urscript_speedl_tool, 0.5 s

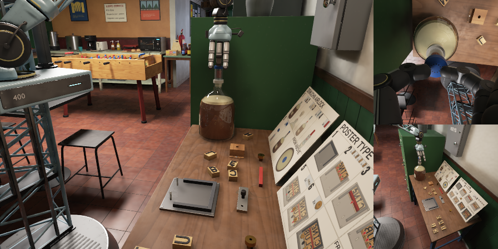R 148 158 1198, 1 100 1, -15 1 -99, 15, tips 0 -20 156, 30 124 158, 0 18 158, -30 125 157. Camera 505, 0 35 94, 100 0 0

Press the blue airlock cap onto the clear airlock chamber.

speedl(in_tool([0.000, 0.000, 0.017, 0.00, 0.00, 0.00]), a=5)
rq_move(229)
set_thumb([0.000, 0.000, 0.000])
set_index([0.000, -0.004, 0.001])
set_middle([0.000, 0.000, 0.000])
set_ring([0.000, -0.008, 0.007])
